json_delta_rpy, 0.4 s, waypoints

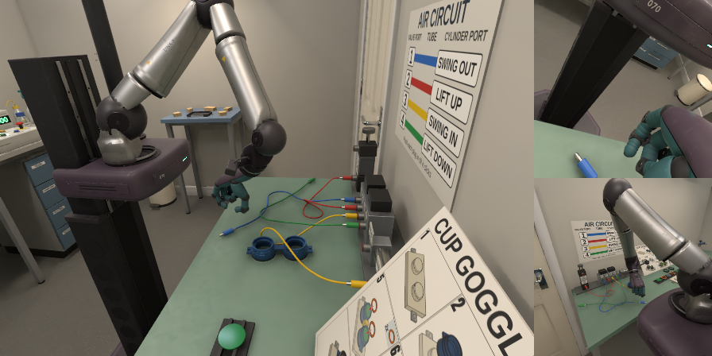R 329 -16 65, -3 -3 -100, -94 33 1, 14, tips 17 26 107, 17 68 108, 6 43 74, -10 40 66, -22 39 59. Base. Camera 585 -603 454, -23 87 -43, 97 22 -7

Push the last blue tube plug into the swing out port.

{"arm": {"position": {"x": -8.8, "y": -5.8, "z": -44.0}, "rotation": {"roll": 0.9, "pitch": -1.2, "yaw": -17.8}, "thumb": {"thumb_x": -0.1, "thumb_y": -0.6, "thumb_z": 0.4}, "index": {"index_x": 0.1, "index_y": 0.6, "index_z": -0.2}, "middle": {"middle_x": 0.0, "middle_y": 0.0, "middle_z": 0.1}, "ring": {"ring_x": 0.0, "ring_y": -0.1, "ring_z": 0.0}, "little": {"little_x": 0.5, "little_y": -0.1, "little_z": -0.5}}, "base": {"forward": 0.1, "left": 0.0, "turn_left": 0.0}}
